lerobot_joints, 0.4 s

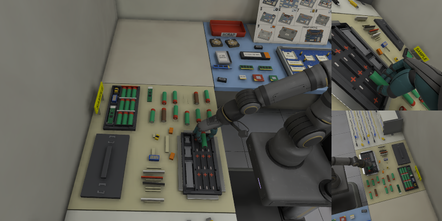R joints -11 -18 -11 139 -8 22 6, 401 6 843, 0 0 -100, 100 -1 0, 14, tips 13 26 105, 20 52 106, 6 52 106. Torso joints 382. Base. Camera 566 480 1558, -3 -64 -76, -100 0 4
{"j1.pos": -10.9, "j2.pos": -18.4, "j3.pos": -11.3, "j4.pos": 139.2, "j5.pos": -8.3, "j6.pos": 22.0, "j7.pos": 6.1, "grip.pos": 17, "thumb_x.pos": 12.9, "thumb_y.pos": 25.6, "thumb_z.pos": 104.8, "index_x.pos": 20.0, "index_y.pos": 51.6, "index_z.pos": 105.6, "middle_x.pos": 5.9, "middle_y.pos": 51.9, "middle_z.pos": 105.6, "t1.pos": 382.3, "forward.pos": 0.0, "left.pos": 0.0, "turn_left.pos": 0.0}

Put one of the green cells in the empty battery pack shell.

{"j1.pos": -9.7, "j2.pos": -16.8, "j3.pos": -10.1, "j4.pos": 140.6, "j5.pos": -9.4, "j6.pos": 19.1, "j7.pos": 8.2, "grip.pos": 0, "thumb_x.pos": 13.9, "thumb_y.pos": 37.6, "thumb_z.pos": 101.6, "index_x.pos": 18.9, "index_y.pos": 45.0, "index_z.pos": 103.6, "middle_x.pos": 5.4, "middle_y.pos": 46.8, "middle_z.pos": 103.2, "t1.pos": 382.3, "forward.pos": 0.2, "left.pos": -0.1, "turn_left.pos": 0.0}
